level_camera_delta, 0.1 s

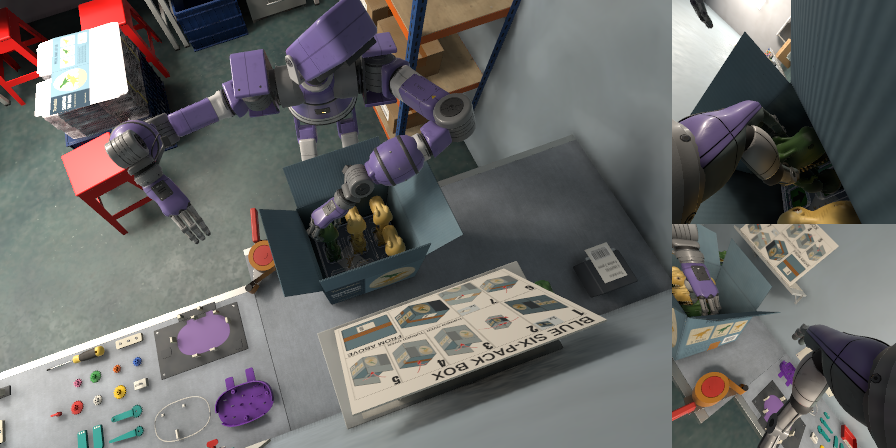R -450 895 356, 2 99 -17, 67 -14 -73, 96, tips 15 -36 106, 21 130 107, 4 130 109, -13 131 104. L -115 1096 382, -3 97 -24, 92 12 38, 46, tips 15 -14 124, 21 -72 126, 4 -78 125, -12 -71 122. Base. Camera 2097, -7 94 34, 100 8 0

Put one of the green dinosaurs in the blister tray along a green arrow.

R500500500t500500500i500501500m500500500r500500499 L499505501500500500485t500479496i498512497m501506499r500503499 B500500500
